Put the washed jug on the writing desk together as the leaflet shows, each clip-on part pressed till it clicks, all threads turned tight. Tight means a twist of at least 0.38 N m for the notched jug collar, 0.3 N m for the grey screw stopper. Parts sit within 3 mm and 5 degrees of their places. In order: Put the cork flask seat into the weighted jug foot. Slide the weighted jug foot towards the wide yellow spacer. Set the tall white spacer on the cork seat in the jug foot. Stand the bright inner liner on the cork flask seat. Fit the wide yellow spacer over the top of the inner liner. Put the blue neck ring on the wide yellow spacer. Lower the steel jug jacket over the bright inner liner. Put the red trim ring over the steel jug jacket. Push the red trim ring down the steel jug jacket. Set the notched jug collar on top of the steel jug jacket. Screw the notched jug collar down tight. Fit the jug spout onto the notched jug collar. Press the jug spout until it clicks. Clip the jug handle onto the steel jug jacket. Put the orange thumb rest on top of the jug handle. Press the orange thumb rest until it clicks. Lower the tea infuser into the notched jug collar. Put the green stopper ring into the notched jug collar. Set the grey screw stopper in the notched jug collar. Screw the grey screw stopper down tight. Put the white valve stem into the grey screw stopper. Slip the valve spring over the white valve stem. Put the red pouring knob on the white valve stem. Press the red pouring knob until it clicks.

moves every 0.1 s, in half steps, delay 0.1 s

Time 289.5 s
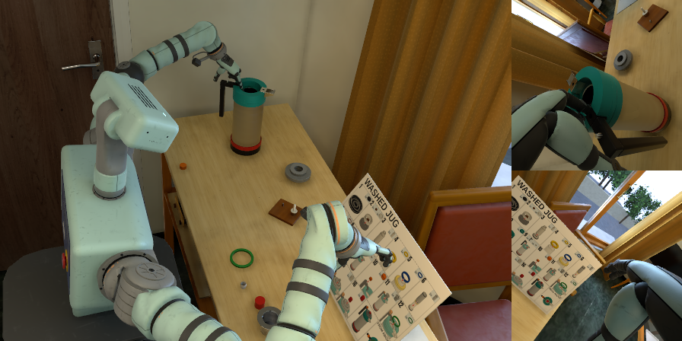C542 R572723426500600501595500531081t513474594i518605594m503606595e523709355 L502758645496596527403489524056t512507604i512413604m505464559e429725593

L498450498i500499500
L497442496i500502501
L497448496i499504501
L498462498i499505501
L500478498i500504501
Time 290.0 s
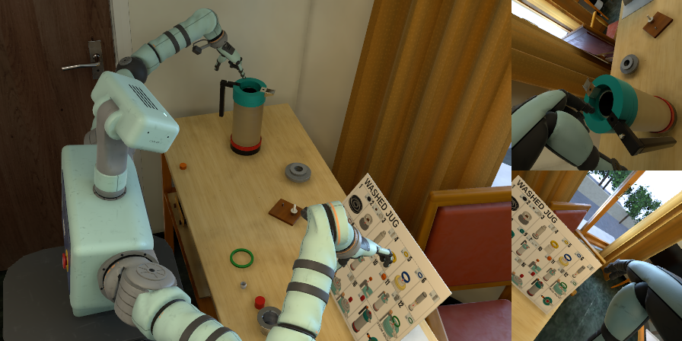C542 R572723426500600501595500531081t513474594i518605594m503606595e523709355 L502747645496596527403489524055t512505604i513412604m505463562e431721593

hold
hold
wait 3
Lm500500501
Lt500501500i501498500m500499510
Lt500503500i503496500m499490528
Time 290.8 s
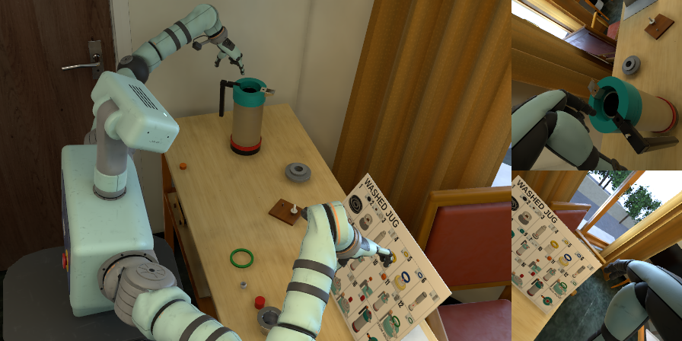C542 R572723426500600501595500531081t513474594i518605594m503606595e523709355 L502744645496596527403489524053t512505604i513416605m505463562e432720593

Lt500504499i504496499m498465539
Lt500504499i504497499m499454532
Lm500462516
Lm500476502
Lm500488499
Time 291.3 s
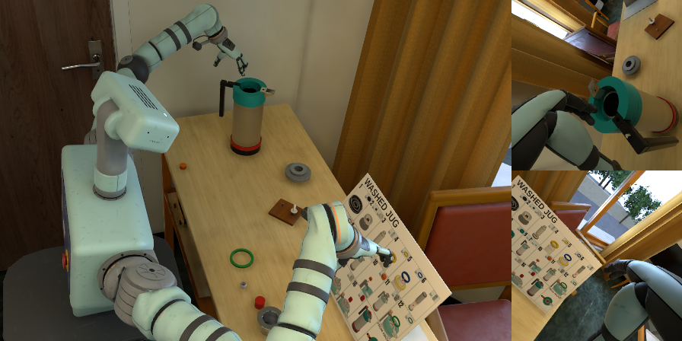C542 R572723426500600501595500531081t513474594i518605594m503606595e523709355 L502744645496596527403489524079t512510603i517414605m504422606e432720593

hold
hold
hold
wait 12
L502494491500496500500t500494501i501500500m500502500
L507492484500492500500t500488501i500506500m500508500
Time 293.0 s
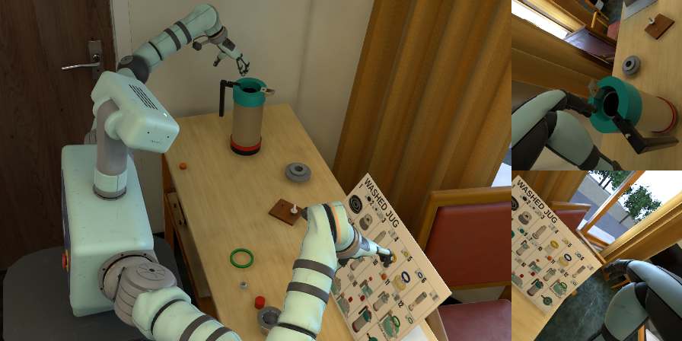C542 R572723426500600501595500531081t513474594i518605594m503606595e523709355 L502744645496596527403489524081t512511603i518414605m504410605e432720593

L512488479500486498500t500484501i500510500m500512500
L515484475498480498500t500487500i500509499m500512500
L518484468498472498500t500489500i500509499m500512500
L523484461497466496500i500504500m500511500
L520488455495464497500i500505500m500505500
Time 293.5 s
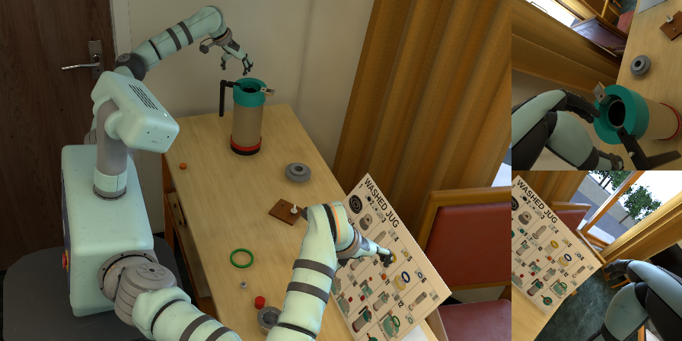C542 R572723426500600501595500531081t513474594i518605594m503606595e523709355 L507742638491597524401490504052t512492604i518428605m504427605e429717592

L515494452495464497500i500501500m499500500
L502504451497462496500t501489499i500508500m500502500
L488516451497462496500t501500500i500502500
L473524456495464495500t501491499i500507499m500505499
L464532462495464495500t500505500i500499500m500501500
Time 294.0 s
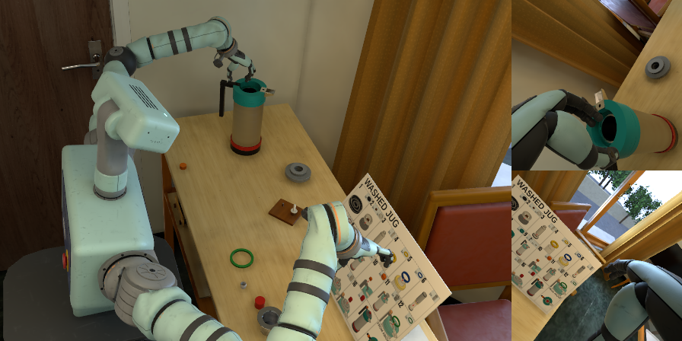C542 R572723426500600501595500531081t513474594i518605594m503606595e523709355 L508743627487597519404492472039t513484604i518433605m504431605e423712591

L456538464495462495500
L451544467497462495500
L443552469497464495500
L437558470496466493500e481442467
L433564471496468493500
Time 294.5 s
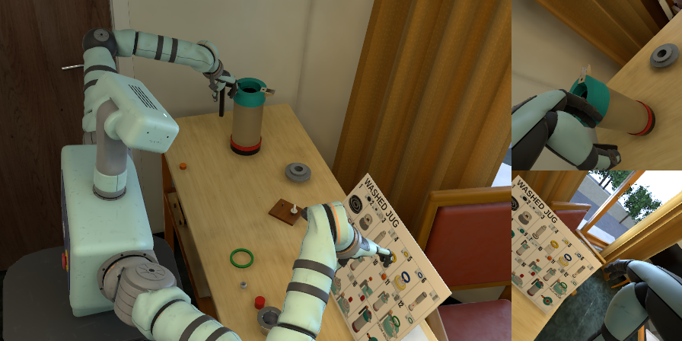C542 R572723425500600501595500531081t513474594i518605594m503606595e523709355 L495758616487599510422496438043t513489604i518433605m504432605e412690581

L433570473496470493500
L436574476496474493500
L438576478498480492500
L443582479499484494500
L447586482498488492500
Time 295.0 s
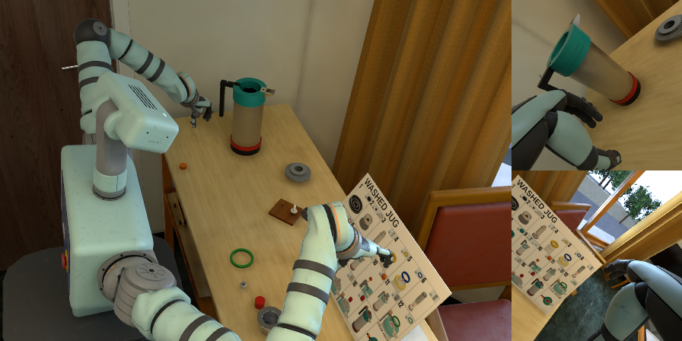C542 R572723425500600501595500531081t513474594i518605594m503606595e523709355 L479776609492600506437499422044t513489604i518433605m504432605e410686578

L454590485500494492500
L463594487501500494500
L473590489499512496500
L482580493500520498500
L489562496502518500500
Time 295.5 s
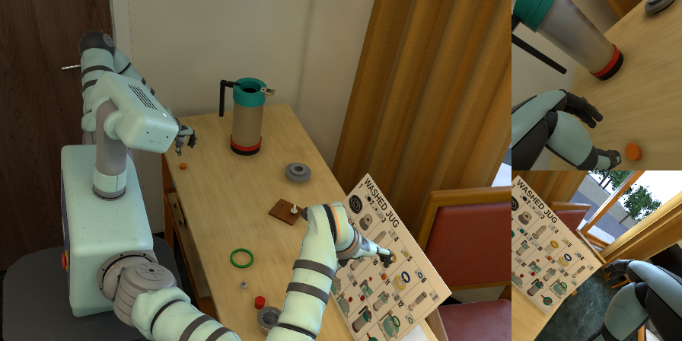C542 R572723426500600501595500531081t513474594i518605594m503606595e523709355 L468802605498600504439502421044t513489604i518433605m504432605e411699585

L496542499502510500500
L498520498500504500500
hold
hold
hold
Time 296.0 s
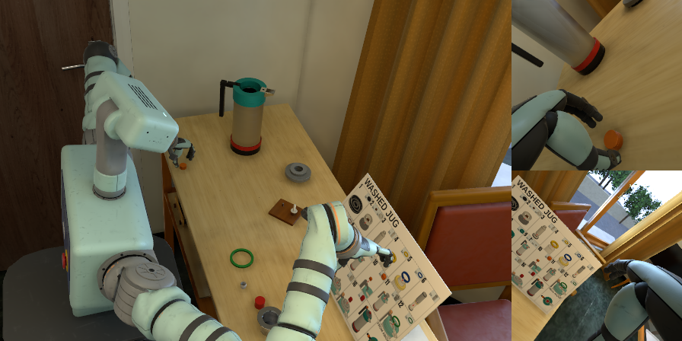C542 R572723426500600501595500531081t513474594i518605594m503606595e523709355 L467813605498600505432502427044t513489604i518433605m504432605e411708588

hold
hold
L500496502
hold
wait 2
L496508499t500495500i500505500m500505500
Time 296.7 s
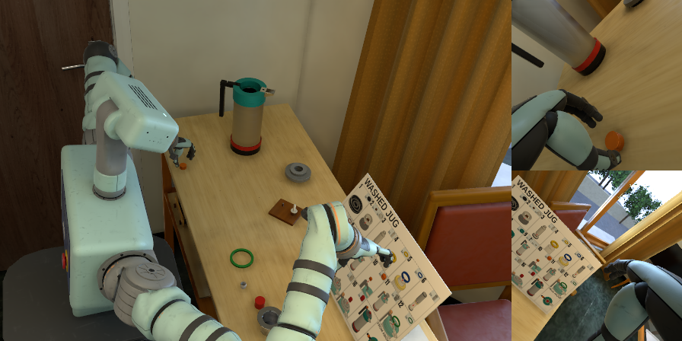C542 R572723426500600501595500531081t513474594i518605594m503606595e523709355 L467813606498600505432502427044t513489604i518433605m504432605e411708588

L495518497
L496520499t500495500i500505500m500505500
L498520498502500502500t500496500i500505500m500505500
L498510498t500497500i500505500m500505500
Lt500497500i500505500m500505500
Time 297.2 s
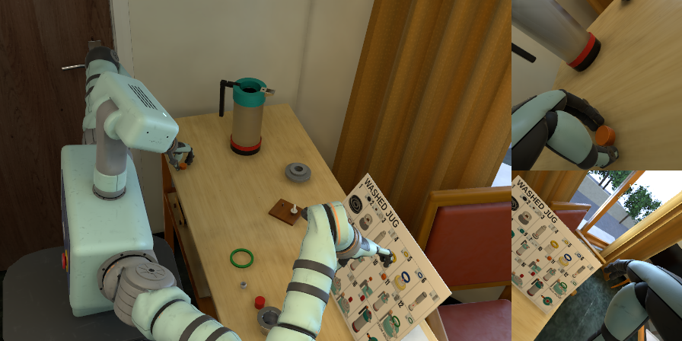C542 R572723426500600501595500531081t513474594i518605594m503606595e523709355 L466818605497600506432502427030t513483604i518440605m504440605e412713590

Lt500497500i500505500m500505500
Lt499497500i500505500m500505500
Lt499497500i500505500m500505500
Lt500496500i500506500m500505500
Lt500496500i500506500m500505500
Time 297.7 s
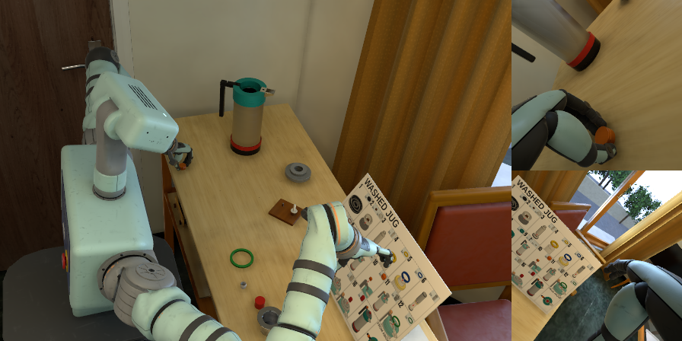C542 R572723425500600501595500531081t513474594i518605594m503606595e523709355 L466818605497600506432503427020t512480604i518447606m504447605e412713590

Lt501500500i500502500m500501500
Lt501495499i500503498m500501499
Lt501490498i499505498m500501499
Lt501488497i499507497m500503498
hold
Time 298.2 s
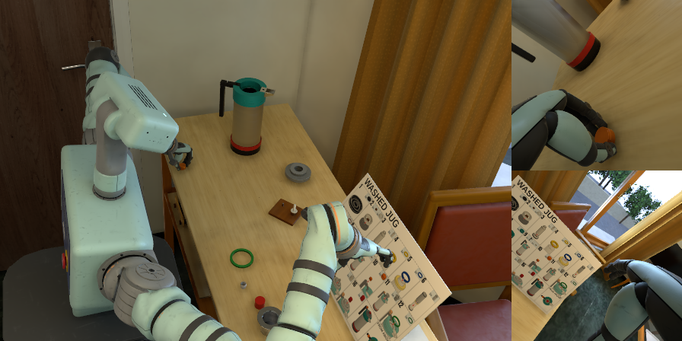C542 R572723426500600501595500531081t513474594i518605594m503606595e523709355 L466818605497600506432503427017t513478604i518449605m503448605e412712590

L500494498t500489498i500508498m500504499
L500478500
L500456502500496498500
L510432510500488500500
L521412522500484500500
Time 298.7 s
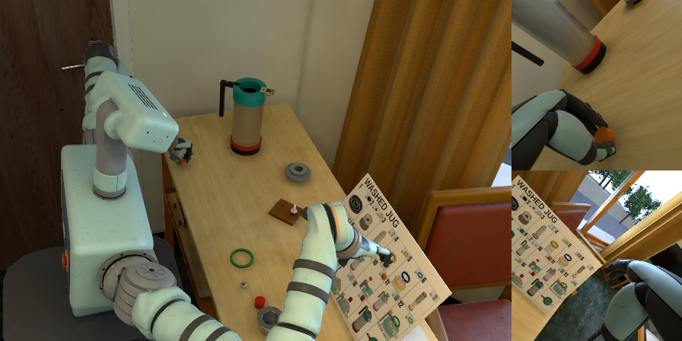C542 R572723426500600501595500531081t513474594i518605594m503606595e523709355 L467812606498600506434503425017t512478605i518449606m503449605e412708589

L527404531500482500500
L532400536500482500500
L532400538500488500500
L532400538500492500500
L532402538
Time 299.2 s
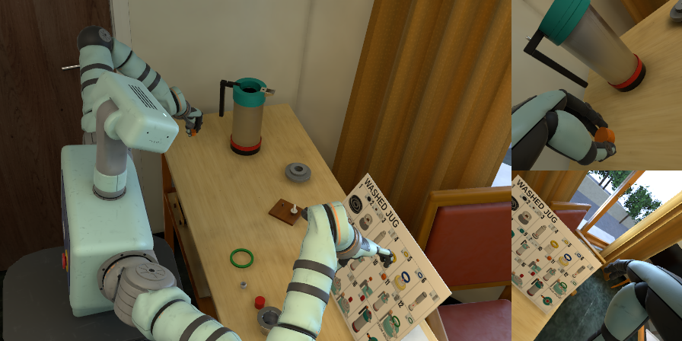C542 R572723426500600501595500531081t513474594i518605594m503606595e523709355 L475785616497600505445503416017t512478605i518449606m503449605e410693583

L535404540500502500500
L539406543500508500500e497496496
L542410545500512500500
L545416550500518500500
L548422556500522500500
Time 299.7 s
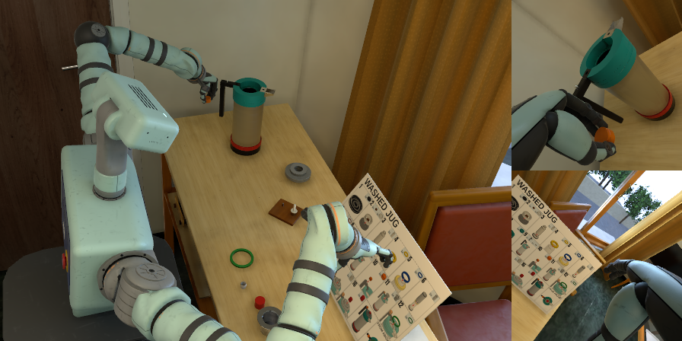C542 R572723425500600501595500531081t513474594i518605594m503606595e523709355 L487760628497600505440502420017t512478605i518449606m503449605e410688580

L550434557502526500500
L550448557502526500500
L542472547502522500500
L531494533502518500500
L516510517502510500500
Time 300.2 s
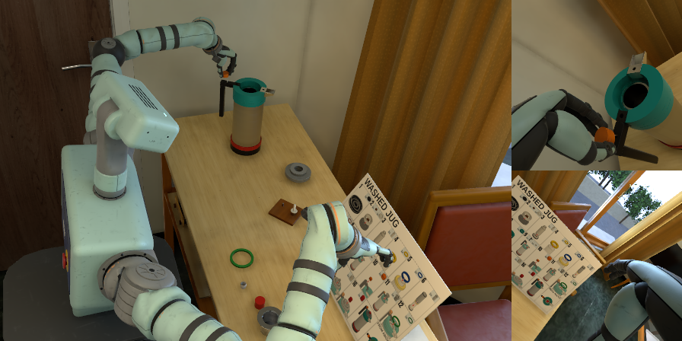C542 R572723426500600501595500531081t513474594i518605594m503606595e523709355 L500747644498600506423502436017t512478605i518449606m503449605e419708590

L505518505502504500500
L500512498
L497502496
hold
hold
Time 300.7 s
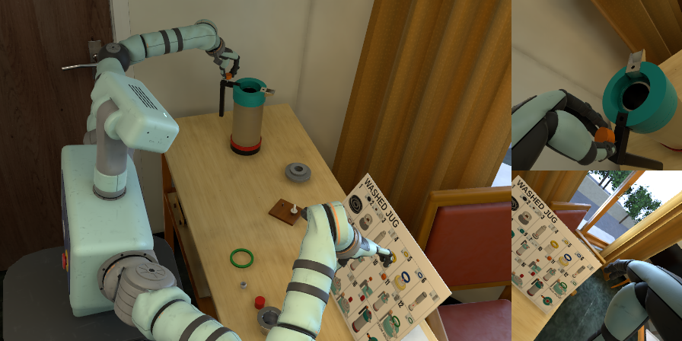C542 R572723426500600501595500531081t513474594i518605594m503606595e523709355 L501750645498600506422503438017t512478605i518449606m503449605e420710591

hold
hold
L497496496
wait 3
L497498496
hold
L497502496
L497506496
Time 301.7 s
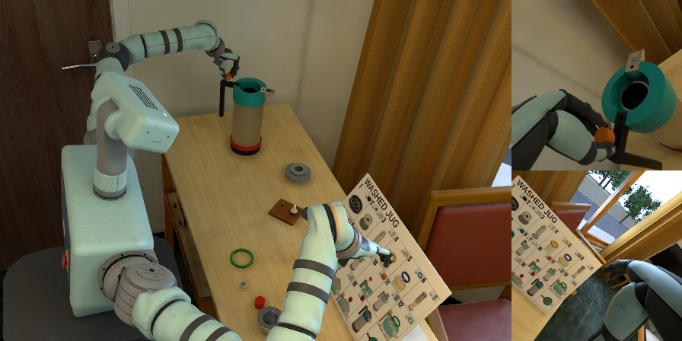C542 R572723426500600501595500531081t513474594i518605594m503606595e523709355 L501751645498600506422503438017t512478605i518449606m503449605e420709590

L498506498
L498506498
L500508498
L500508498
L497504496
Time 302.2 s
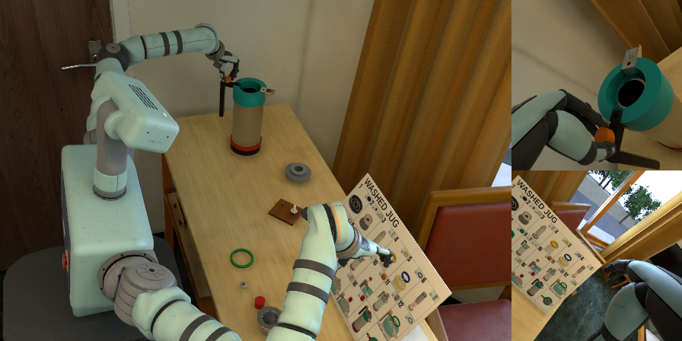C542 R572723426500600501595500531081t513474594i518605594m503606595e523709355 L501754645498600506422503438017t512478605i518449606m503449605e420710591

Lt501488497
hold
hold
Lt501492498i499504499m500503499
Lt500498500i500501500m500501500
Lt500501500i500499500m500499500
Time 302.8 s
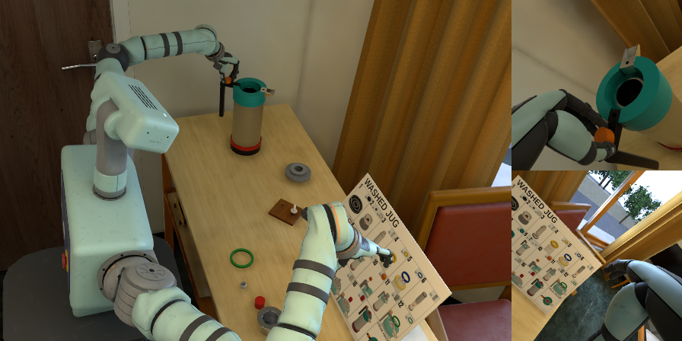C542 R572723425500600501595500531081t513474594i518605594m503606595e523709355 L501754644498600507422503438017t512478605i518449606m503449605e420710591

Lt500502500i500499500m500498500
Lt500502500i500498500m500498500
Lt500502500i500497500m500497500
Lt500506500i500490500m500492500
Lt501507500i500485499m500490500
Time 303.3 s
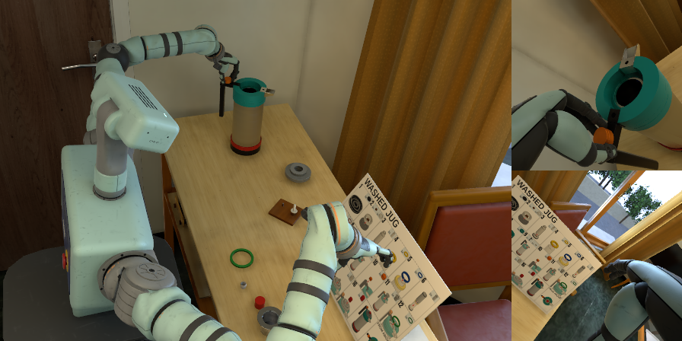C542 R572723425500600501595500531081t513474594i518605594m503606595e523709355 L501754644498600506422503438021t512481605i518448606m503446606e420710591

Lt501503500i500485499
Li500494500
Li500501500
hold
Li500503500
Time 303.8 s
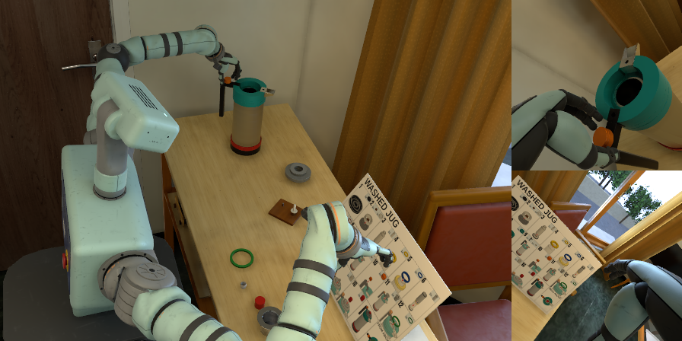C542 R572723426500600501595500531081t513474594i518605594m503606595e523709355 L501755645498600506422503438038t513485605i518434605m503436606e420710590

hold
L498492498498500498500
L498476500491500498500
L491466496487500496500
L474476481
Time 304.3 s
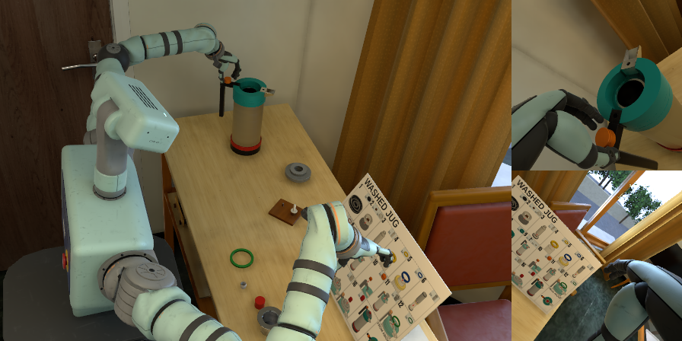C542 R572723426500600501595500531081t513474594i518605594m503606595e523709355 L501753645499600503422501438036t513485605i518437605m503436606e420710591

L464492473
L475502478
L492506491
L500512500
L502518502
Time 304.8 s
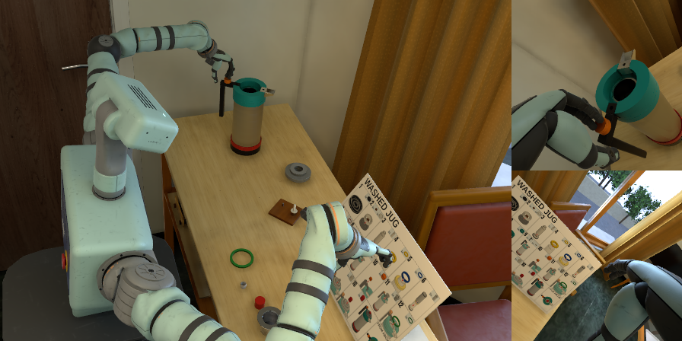C542 R572723425500600501595500531081t513474594i518605594m503606595e523709355 L496751640500600500422500438036t513485605i518437605m503436606e415702588

L500522502
L500526502i500498501m501498501
hold
Li500497501m501497501
hold
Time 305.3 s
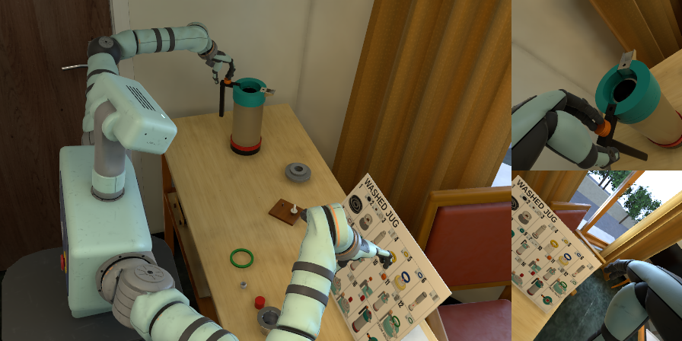C542 R572723425500600501595500531081t513474594i518605594m503606595e523709355 L497752641502600501422502438034t513485605i517438605m503438604e416703588

Li500496501
L498518502m500496502
L498500500i501495502
L498484498i501495502m500496502
L498478498i501495501
L495478497i500500499m500500499
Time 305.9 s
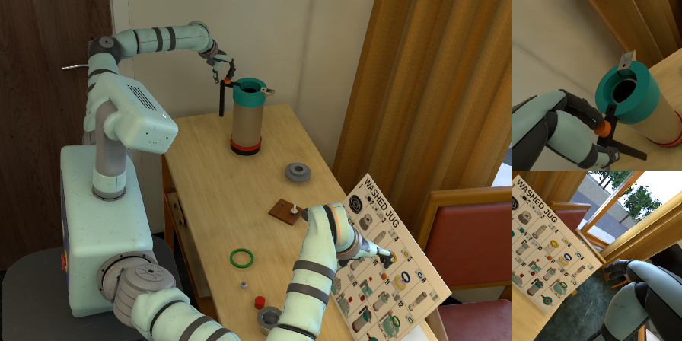C542 R572723426500600501595500531081t513474594i518605594m503606595e523710355 L497751641501600500422501438038t513485605i518435606m504435606e416703588

L495484495i500502499m500502499
Li500503499
hold
Lm500501500
hold
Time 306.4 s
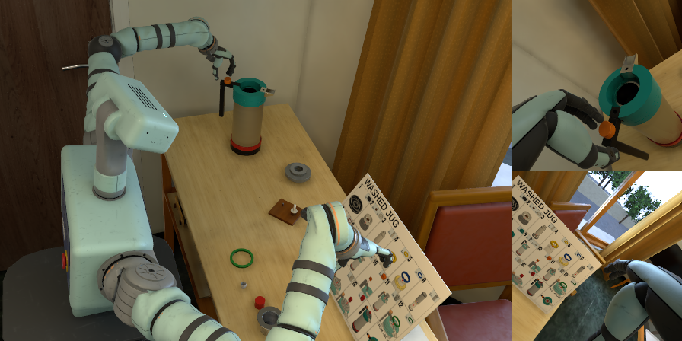C542 R572723425500600501595500531081t513474594i518605594m503606595e523709355 L497748640500600500422500438037t513485605i518436605m504436605e415702588

Lt500501500i500499500m500499500
L499492494t500507500i500493500m500493500
L500486490t500512500i500488500m500488500
L507486476500502500500t500516500i500484500m500484500
L520492455t500518499i500483500m500483500
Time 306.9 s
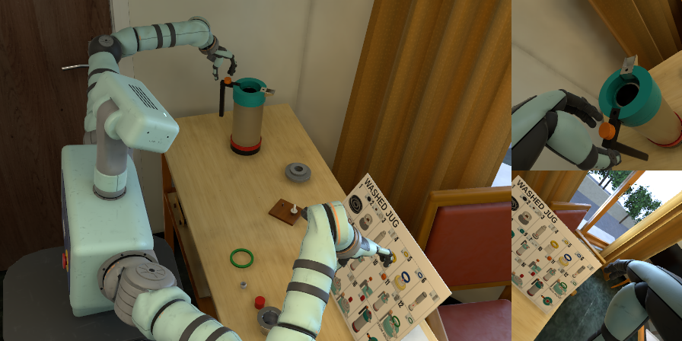C542 R572723426500600501595500531081t513474594i518605594m503606595e523709355 L497747640500600500422500438048t513491605i518430605m504430606e415702588

L529498431500504500500t500514498i500487499m500487499
L538502413
L542504404500504500500t500503499
L544506402502506500500m500499500
L541510400502506500500
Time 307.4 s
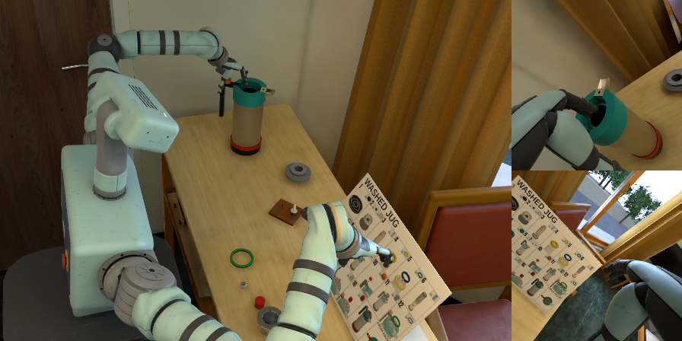C542 R572723425500600501595500531081t513474594i518605594m503606595e523709355 L506748621500600500420500440081t513509603i518413605m504412605e416702588

L541512400500506500500
L539514400498506500500
L537516401500508500500
L537516399500508500500
L535516399500506500500
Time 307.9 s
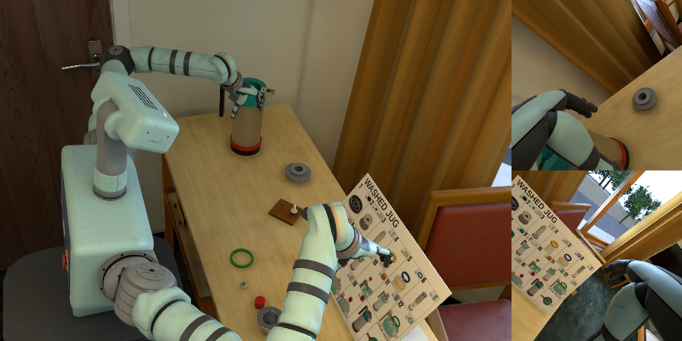C542 R572723426500600501595500531081t513474594i518605594m503606595e523709355 L518752594499600502416501445081t513510603i518413605m504412605e425713592

L533520400500506500500
L533522400500508500500
L531522400500508500500
L527524399500508500500
L525526399500510500500
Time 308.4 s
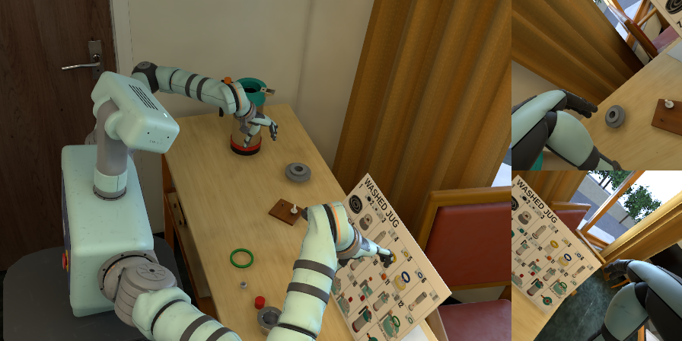C542 R572723425500600501595500531081t513474594i518605594m503606595e523709355 L528758566499600503413501451081t513510603i518413605m504412605e444725592

L523526400500510500500
L521526400500510500500
L518528398500510500500
L516530399500510500500
L516530399500510500500
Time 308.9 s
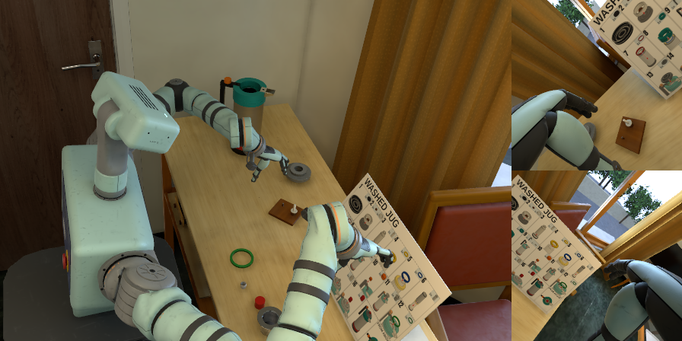C542 R572723425500600501595500531081t513474594i518605594m503606595e523709355 L535767538499600504409501459081t513510603i518413605m504412605e466733584

L513532400500510498500
L511534400500512498500
L507534401500512500500
L505534401500512500500
L502534400500512500500e547538427
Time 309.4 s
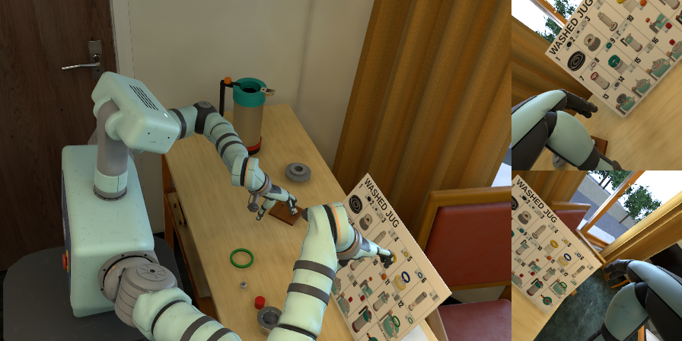C542 R572723425500600501595500531081t513474594i518605594m503606595e523709355 L539776510500600505405501468081t513509603i518413605m504412605e485740568

L500534400500512500500
L499538402500512498500
L497538403500514498500
L493538404500514500500
L491538404500514500500
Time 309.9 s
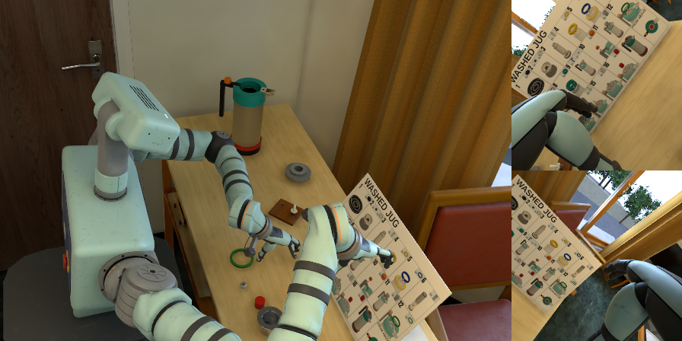C542 R572723425500600501595500531081t513474594i518605594m503606595e523709355 L540788482500600506402501480081t513509603i518413605m504412605e497749546

L489538406500514498500
L488538409500512498500
L488532421500510498500
L488526439500508498500
L491522465498504500500
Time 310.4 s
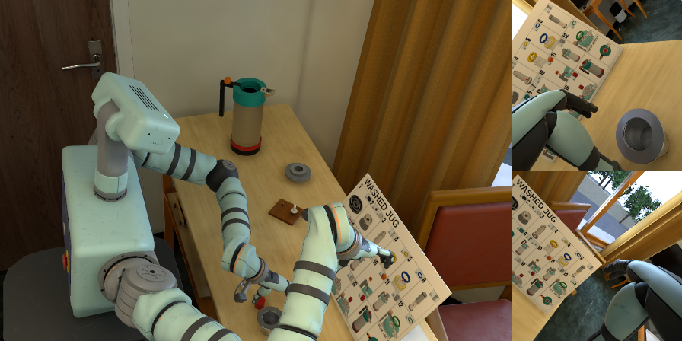C542 R572723425500600501595500531081t513474594i518605594m503606595e523709355 L538798456502600508400502491081t513509603i518413605m504412605e500756524

L495518485
L497512496
hold
hold
hold
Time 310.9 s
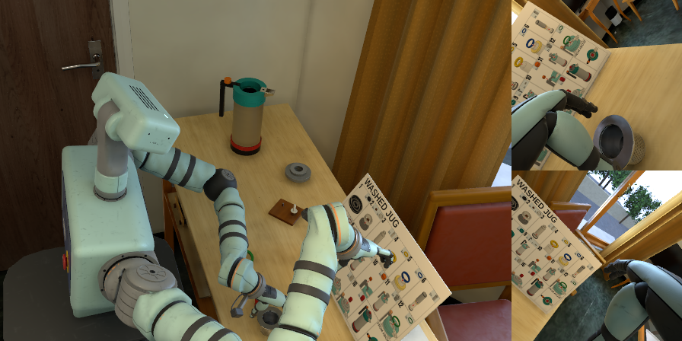C542 R572723425500600501595500531081t513474594i518605594m503606595e523709355 L538803451501600507400502493081t513509603i518413605m504412605e499758520

hold
L496496503
L497496505
L497498505
hold
hold
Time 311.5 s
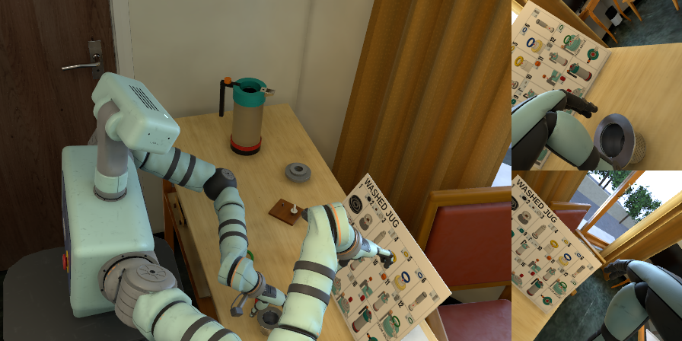C542 R572723425500600501595500531081t513474594i518605594m503606595e523709355 L537803451501600507400502493081t513509603i518413605m504412605e499758520

L498506500t500497501i500501500m500502500
L498514500t500491501i500504500m500506500
L498516502i500504500
L498516502i500501499m500506500
Lt500495500m500506500
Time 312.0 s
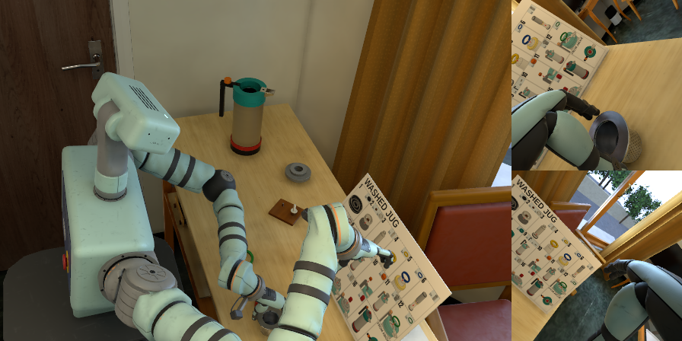C542 R572723425500600501595500531081t513474594i518605594m503606595e523709355 L538807451501600507400502493070t513501604i518420607m504417605e499759520

Lt500494500i500497498m500506500
Lt500494500i500493498m500506500
Lt500499500i500492498m500505500
Lt500497500i500494498m500501500
Lt500492500i501500500m500502500
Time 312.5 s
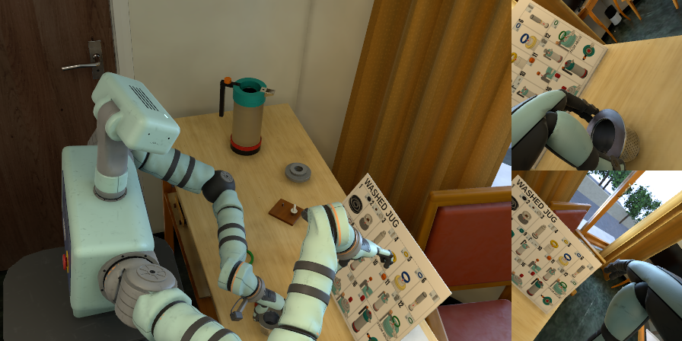C542 R572723425500600501595500531081t513474594i518605594m503606595e523709355 L538808451501600507400502493066t513498604i518415606m504423605e498760520

Lt500486500i500506501m500503500
Lt500487500i500506502m500505500
L496498501t500488500i499506501m500509500
L496498501502502500500m500511500
Lt499492499i500505500m500510499
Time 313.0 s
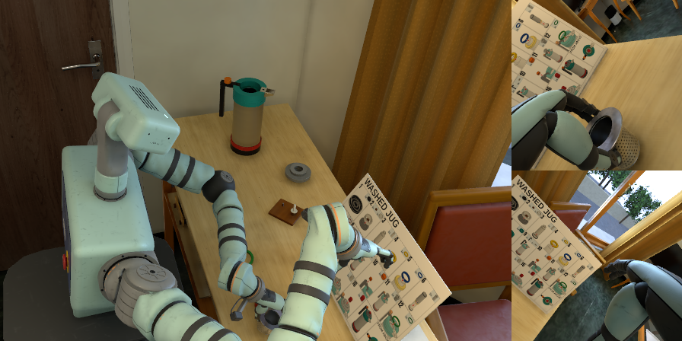C542 R572723425500600501595500531081t513474594i518605594m503606595e523709355 L537808451501600507400502493055t513490605i517421607m503424605e498760520

Lt499491499
hold
hold
R494504509500496500500t500503502i500496503m500498502 L498478502
R492514520500492500500t500507505i500490507m500492506 L499458506e510480508
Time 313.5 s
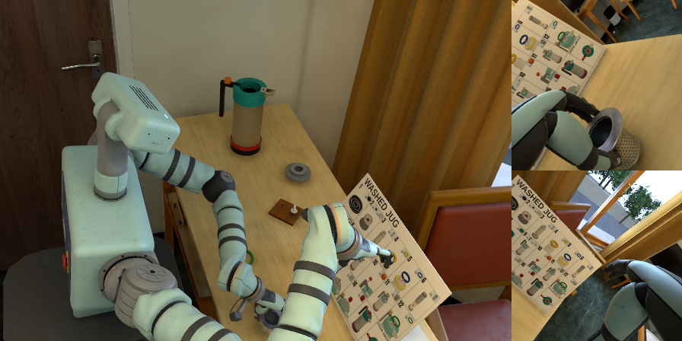C542 R572723425500600501595500532081t513474594i518605594m503606595e523709355 L537807451501600508400502494054t513490604i518423607m503425605e498760520

R489528535500484498500t500512507i500487509m500488508 L501446526500502500500e511472526
R484544550498476498500i500486508m500488508 L505440548500504500500
R476558564498472498500i500491504m500489505 L507440568
R471566571500468500500t500504502i500494502m500494502 L509442584
R467568572500468500500t500504502m500496501 L508444592500496500500
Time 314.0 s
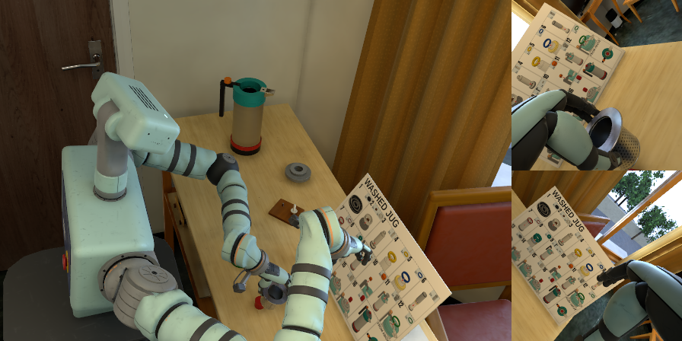C542 R568736438501600500586500550081t513486601i518588605m504590605e527716359 L539793463502600507400502496054t513490604i518423607m503425605e500753531

R465570570500470498500t500505503 L507448595
R465570568500472498500t500505501i500496501m500495501 L505450595502494500500
R460568567500474498500t500498499i500503499m500499500 L503450597502492498500
R458568565500476498500t500507502i499500500m500498500e518566547 L503452597500494498500
R456568566500480498500t500501501i500506498m500502500 L501452598500494500500
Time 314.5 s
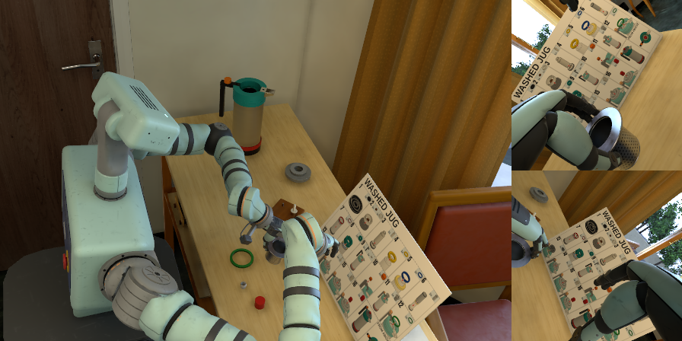C542 R559756457502600499569499572081t512489603i518582606m504586605e534731368 L541779489503600507400504491054t513490604i518423607m503425605e495745553

R456568566500484498500 L499452598502492500500
R454568564500486498500 L497452596500492500500
R451566563500488498500 L495454597500492500500
R449564563500490498500 L495454597502492500500
R449566563500494498500 L493454597502490500500
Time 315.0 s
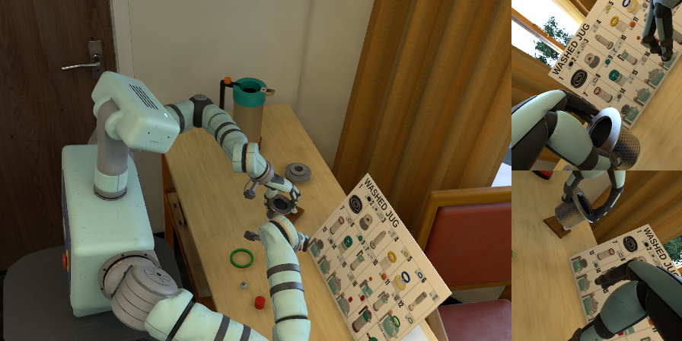C542 R545778477504600498558499582081t512491604i517583606m504588605e537750386 L541765519503600508401504484054t513490604i518423607m503425605e478735576

R449564561 L491454596500490500500
R447564562500500498500 L489454596500490498500
R447564562 L489456596502490498500
R447562562500504498500 L487460598502490500500
R447562562502506498500 L485460597500488500500
